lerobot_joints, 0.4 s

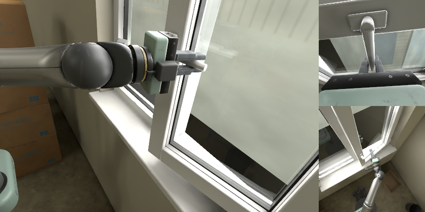R joints 53 22 2 55 73 42 -159, 581 -448 1466, 98 -19 -1, 1 -1 100, 17. Torso joints 459. Camera 271 -695 1591, 56 63 -54, 79 -59 13
{"j1.pos": 52.8, "j2.pos": 21.6, "j3.pos": 2.1, "j4.pos": 55.2, "j5.pos": 73.3, "j6.pos": 41.9, "j7.pos": -158.8, "grip.pos": 15, "t1.pos": 459.4}

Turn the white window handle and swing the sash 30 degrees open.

{"j1.pos": 64.7, "j2.pos": 27.6, "j3.pos": 4.0, "j4.pos": 45.3, "j5.pos": 79.2, "j6.pos": 64.0, "j7.pos": -160.7, "grip.pos": 0, "t1.pos": 459.3}
